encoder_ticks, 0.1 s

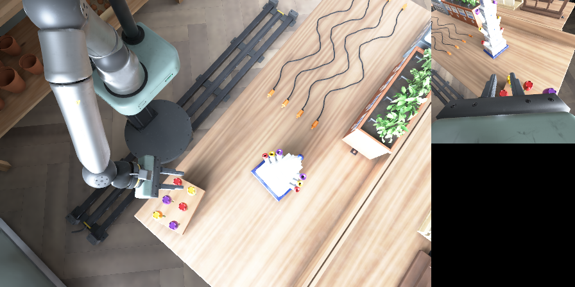R joints 23 18 -22 125 -107 -61 46, 470 -160 240, 60 49 -63, 63 -78 -1, 30. Torso joints 540. Base. Camera 632 -172 1038, -18 20 -96, 77 64 -1
2311,2258,1801,3465,826,1350,2575,30,540,0,0,2048

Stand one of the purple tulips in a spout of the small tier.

2357,2267,1773,3506,858,1361,2525,30,540,0,0,2048
